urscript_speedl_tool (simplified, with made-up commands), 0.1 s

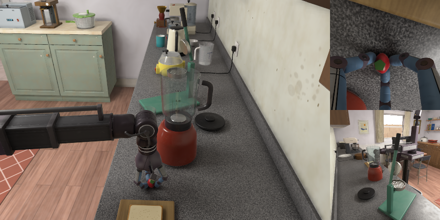R -48 682 642, 2 100 -1, -96 2 29, 23, tips 0 -26 143, 14 9 141, -15 9 141. Camera 692, 0 51 86, 100 -1 0

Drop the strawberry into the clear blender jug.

speedl(in_tool([0.001, -0.003, -0.014, 0.00, 0.00, 0.00]), a=5)
rq_move(181)
set_thumb([0.000, -0.034, 0.012])
set_index([0.049, 0.029, 0.017])
set_middle([-0.043, 0.025, 0.017])
